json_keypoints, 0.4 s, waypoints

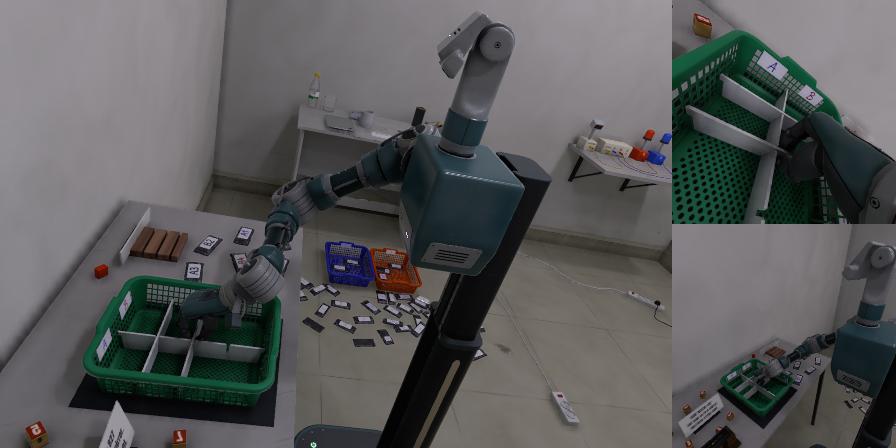R 494 87 34, 7 -4 -100, 99 -15 7, 0, tips 15 40 123, 25 52 125, 7 54 125, -10 43 56, -22 42 51. Base. Camera 371 823 784, -13 -86 -49, -98 4 21
{"arm": {"points": [485.6, 92.5, 153.6, 483.8, 88.9, 33.3, 503.5, 85.9, 34.7], "thumb": [15.3, 39.5, 123.3], "index": [24.6, 51.8, 125.3], "middle": [6.6, 54.5, 124.8], "ring": [-10.2, 42.7, 55.5], "little": [-22.2, 41.8, 50.6]}, "base": [0.0, 0.0, 0.000]}

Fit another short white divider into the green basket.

{"arm": {"points": [486.4, 91.6, 145.5, 484.1, 87.9, 25.2, 503.8, 84.7, 26.6], "thumb": [22.4, 72.6, 105.2], "index": [19.6, 36.9, 118.3], "middle": [4.6, 37.5, 115.8], "ring": [-10.5, 42.1, 56.2], "little": [-21.2, 41.8, 51.6]}}
